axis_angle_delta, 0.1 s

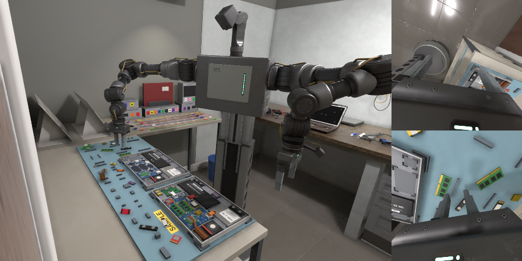R 305 -555 65, 0 0 -100, 17 -99 0, 32. L 397 338 160, 0 0 -100, 97 -26 0, 110. Base. Camera 1182 363 570, -85 -42 -32, -46 89 5

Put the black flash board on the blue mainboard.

right position: -3.1 -6.6 0.0; rotation: 0.00 0.00 -1.00 12.5
left position: 0.0 0.0 0.0
base: 0.0 0.0 0.0
